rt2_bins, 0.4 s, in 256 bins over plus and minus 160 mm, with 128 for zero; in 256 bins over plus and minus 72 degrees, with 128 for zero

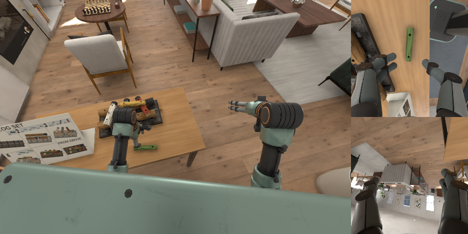R 493 -289 377, 68 -12 -72, 1 99 -15, 126, tips 0 -75 146, 12 74 147, -12 74 147. L 368 217 177, 0 0 -100, -99 -15 0, 54, tips 0 36 145, 12 -35 146, -12 -35 147. Base. Camera 129 -7 847, 50 6 -86, 10 -100 -1

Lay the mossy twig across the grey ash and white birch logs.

0 128 129 128 128 128 128 0 128 128 128 128 128 128 128 128 128 128 128 114 128 128 128 160 128 125 128 128 131 127 128 132 128 128 128 128
